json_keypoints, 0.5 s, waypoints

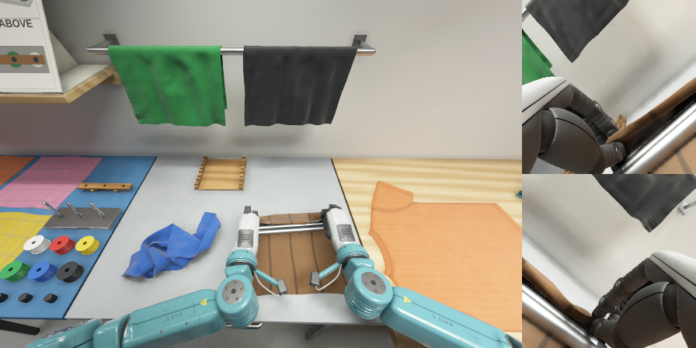R 498 -182 794, 67 0 -74, 74 -1 67, 0, tips 16 40 123, 22 51 125, 4 50 124. L 485 25 794, 67 0 -74, -74 0 -67, 0, tips 16 -43 122, 21 -57 125, 5 -57 124. Base. Head 0 45. Camera 180 0 1290, 71 0 -71, 0 -100 0
{"right": {"points": [418.2, -181.9, 883.6, 491.0, -182.3, 787.7, 505.9, -182.4, 801.0], "thumb": [15.8, 39.6, 123.0], "index": [21.6, 51.3, 124.7], "middle": [4.0, 49.8, 123.5]}, "left": {"points": [404.8, 25.3, 883.1, 477.7, 24.8, 787.3, 492.5, 24.7, 800.7], "thumb": [15.8, -42.8, 121.8], "index": [20.5, -57.0, 124.7], "middle": [4.6, -56.9, 123.7]}, "base": [0.0, 0.0, 0.000], "head": [0.001, 0.785]}

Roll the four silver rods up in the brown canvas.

{"right": {"points": [416.6, -182.1, 884.9, 481.5, -182.4, 781.9, 512.1, -182.6, 809.3], "thumb": [15.1, 28.5, 124.7], "index": [21.1, 64.8, 125.7], "middle": [3.9, 64.7, 125.7]}, "left": {"points": [402.6, 25.2, 884.5, 467.8, 24.7, 781.7, 498.0, 24.6, 809.0], "thumb": [14.7, -28.7, 124.0], "index": [20.7, -64.9, 125.5], "middle": [4.6, -64.1, 125.7]}, "base": [-0.1, -0.2, 0.000], "head": [0.003, 0.784]}
